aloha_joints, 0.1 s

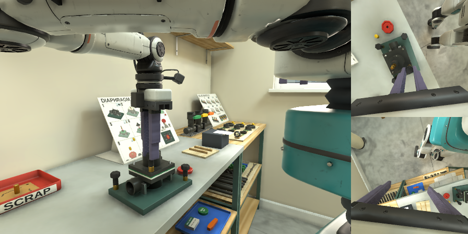R joints 133 65 -98 121 -58 107 -121, 322 -280 1149, 0 0 -100, 0 100 0, 128. L joints 85 65 -85 122 88 -92 155, 379 270 952, 1 0 -100, -99 -12 -1, 24. Torso joints 388. Base. Camera -71 461 1113, 85 -51 -13, -51 -86 0
[1.488, 1.126, -1.483, 2.137, 1.542, -1.599, 2.700, 0.19, 2.316, 1.138, -1.713, 2.104, -1.017, 1.865, -2.114, 1.00, 0.388, 0.000, 0.000, 0.000]

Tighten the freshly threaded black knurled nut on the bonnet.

[1.473, 1.129, -1.465, 2.138, 1.540, -1.602, 2.199, 0.12, 2.316, 1.138, -1.712, 2.105, -1.017, 1.865, -2.113, 1.00, 0.388, 0.000, 0.000, 0.000]
